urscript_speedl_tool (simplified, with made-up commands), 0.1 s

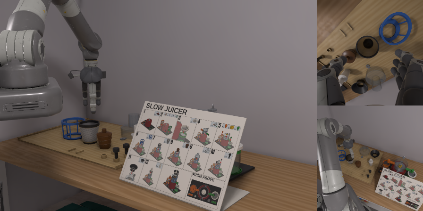R -305 415 1834, -1 100 -1, -19 0 98, 134, tips 0 -80 176, 30 78 178, 0 78 178, -30 77 178. Base. Camera 595, 0 22 97, 100 2 0

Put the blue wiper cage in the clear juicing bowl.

speedl(in_tool([0.180, 0.203, 0.070, 0.06, -0.01, -0.07]), a=5)
rq_move(31)
set_thumb([0.000, 0.000, 0.000])
set_index([0.000, 0.000, 0.000])
set_middle([0.000, 0.000, 0.000])
set_ring([0.000, 0.000, 0.000])
set_base([0.000, 0.000, 0.00])
